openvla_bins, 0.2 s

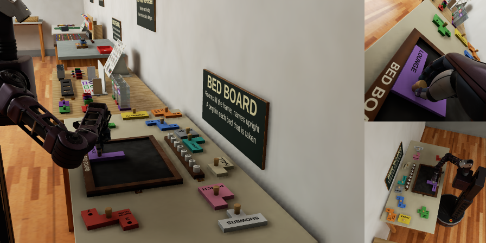R -317 106 1533, 3 95 30, -16 -29 94, 12, tips 13 28 106, 20 53 104, 4 52 103, -8 34 56, -17 33 50. Base. Camera 641, 0 -95 -32

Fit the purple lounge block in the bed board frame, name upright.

128 130 129 128 128 128 0 128 128 128 128 128 128 128 128 128 128 128 128 128 128 128 128 128 128
